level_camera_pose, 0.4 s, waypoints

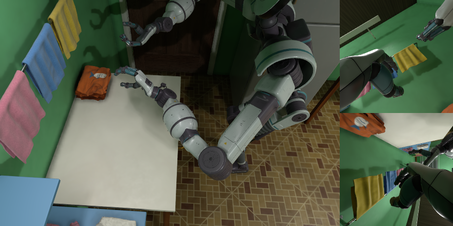R -221 804 1109, -76 -60 -25, -13 53 -84, 45, tips 21 25 153, 30 91 155, 6 91 155. L -232 927 889, -97 18 18, 17 98 -8, 62, tips 21 -17 154, 30 -99 155, 6 -99 155. Base. Camera 1963, 1 81 59, 100 -1 0
R445701527424440475487553416045t500500500i500500500m500500500 L442732472403518518517598492062t500500500i500500500m500500500 B500500500

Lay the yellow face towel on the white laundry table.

R443702534407463501497505400045t500499500 Li500501500m500501500
